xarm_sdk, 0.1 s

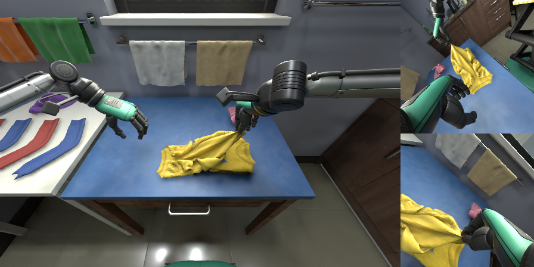R 509 -125 905, 0 0 -100, 100 7 0, 0, tips 14 41 125, 21 49 125, 4 49 125, -12 47 122, -28 49 110. L 515 229 870, -1 0 -100, -3 100 0, 41, tips 15 -19 124, 21 -74 125, 4 -75 125, -12 -76 122, -27 -78 110. Base. Head 0 33. Camera 183 0 1217, 70 0 -71, 0 -100 0
right.set_servo_cartesian([509.0, -124.9, 904.7, -179.9, 0.2, 94.0])
right.set_gripper_position(0)
right.move_thumb(14.1, 41.2, 124.5)
right.move_index(21.0, 49.4, 125.3)
right.move_middle(4.1, 49.4, 125.1)
right.move_ring(-12.2, 47.1, 121.9)
right.move_little(-27.6, 48.7, 109.5)
left.set_servo_cartesian([515.2, 228.5, 870.3, 179.9, -0.5, -178.5])
left.set_gripper_position(366)
left.move_thumb(15.1, -18.5, 124.2)
left.move_index(20.8, -74.5, 125.1)
left.move_middle(3.9, -75.2, 125.0)
left.move_ring(-12.2, -76.3, 121.9)
left.move_little(-27.3, -78.0, 109.5)
base.move(0.0, 0.0, 0.0)
head.move(-0.1, 33.1)

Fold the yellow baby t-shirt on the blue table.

right.set_servo_cartesian([508.3, -118.9, 917.3, -179.9, 0.2, 94.0])
right.move_thumb(20.6, 78.9, 103.6)
right.move_index(18.6, 26.8, 114.1)
right.move_middle(4.9, 39.7, 120.1)
right.move_ring(-12.2, 47.0, 121.9)
left.set_gripper_position(369)
left.move_thumb(15.3, -18.0, 124.1)
left.move_index(20.8, -74.7, 125.1)
left.move_middle(3.9, -75.4, 125.1)
left.move_ring(-12.3, -76.1, 121.9)
left.move_little(-27.2, -77.8, 109.5)
